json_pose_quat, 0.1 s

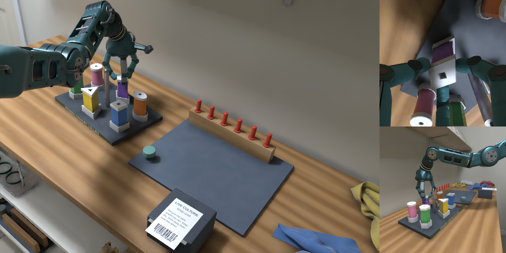R 657 250 108, 2 0 -100, -99 11 -1, 36, tips 0 -28 152, 22 13 151, -22 13 151. Base. Camera -79 -485 711, 68 41 -61, 58 -81 10
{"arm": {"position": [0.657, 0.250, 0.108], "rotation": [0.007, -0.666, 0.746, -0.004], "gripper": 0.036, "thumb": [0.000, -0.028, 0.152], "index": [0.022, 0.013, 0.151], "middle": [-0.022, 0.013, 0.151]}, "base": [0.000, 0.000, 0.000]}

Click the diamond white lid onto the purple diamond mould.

{"arm": {"position": [0.656, 0.250, 0.100], "rotation": [0.005, -0.665, 0.747, -0.003], "gripper": 0.021, "thumb": [0.000, -0.016, 0.147], "index": [0.011, 0.003, 0.146], "middle": [-0.010, 0.003, 0.146]}}
